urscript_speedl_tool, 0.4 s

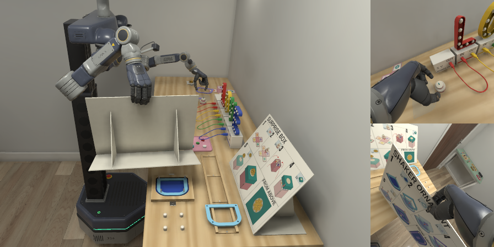R -141 446 999, -6 99 9, 51 11 -85, 0, tips 17 46 122, 20 59 125, 5 53 124, -12 48 119, -28 54 110. L 135 704 1806, 2 94 -34, -100 0 -6, 27, tips 15 -17 124, 15 -76 125, 6 -43 75, -10 -41 66, -21 -39 59. Base. Camera 1667, 2 47 88, 100 -4 0

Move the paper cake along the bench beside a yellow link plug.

speedl(in_tool([0.000, 0.000, 0.000, 0.01, 0.00, 0.00]), a=5) # right
rq_move(255) # right
set_thumb([0.000, 0.000, 0.000]) # right
set_index([0.000, 0.000, 0.000]) # right
set_middle([0.000, 0.000, 0.000]) # right
set_ring([0.000, 0.000, 0.000]) # right
set_little([0.000, 0.000, 0.000]) # right
speedl(in_tool([-0.006, -0.033, 0.066, 0.00, 0.00, 0.00]), a=5) # left
rq_move(182) # left
set_thumb([0.000, 0.000, 0.000]) # left
set_index([0.000, 0.000, 0.000]) # left
set_middle([0.000, 0.000, 0.000]) # left
set_ring([0.000, 0.000, 0.000]) # left
set_little([0.000, 0.000, 0.000]) # left
set_base([0.000, -0.001, 0.000])
